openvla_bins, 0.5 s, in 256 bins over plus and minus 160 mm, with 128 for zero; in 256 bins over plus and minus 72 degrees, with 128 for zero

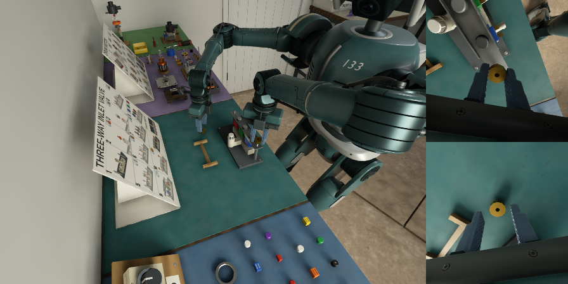R -46 -69 880, 2 70 71, 35 -67 65, 40. L 150 -11 713, 3 70 71, 93 25 -28, 24. Base. Camera 617, -3 -70 -71

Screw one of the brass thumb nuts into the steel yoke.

128 128 128 128 128 128 94 128 135 135 128 128 128 36 128 128 128
